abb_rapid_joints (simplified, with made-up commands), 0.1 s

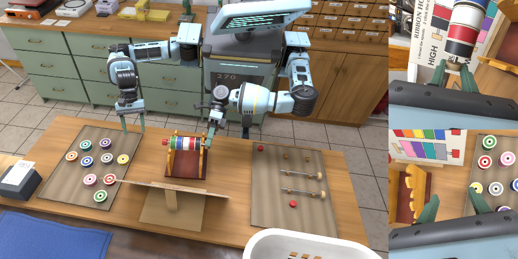R joints 103 79 -63 112 -96 73 14, 529 -403 188, 48 16 -86, 33 -94 1, 62. L joints 120 4 -94 102 -152 86 12, 574 -91 205, 88 -15 -46, -47 -7 -88, 30. Torso joints 385. Base. Camera 1200 -44 955, -68 -11 -73, -16 99 0
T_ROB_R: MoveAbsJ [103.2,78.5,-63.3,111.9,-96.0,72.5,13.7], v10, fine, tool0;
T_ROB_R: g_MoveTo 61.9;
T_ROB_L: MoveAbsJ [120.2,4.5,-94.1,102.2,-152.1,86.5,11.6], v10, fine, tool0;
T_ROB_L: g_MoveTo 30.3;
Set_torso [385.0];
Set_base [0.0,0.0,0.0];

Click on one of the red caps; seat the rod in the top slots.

T_ROB_L: MoveAbsJ [120.2,4.5,-94.1,102.3,-152.3,86.4,11.8], v10, fine, tool0;
T_ROB_L: g_MoveTo 0.3;
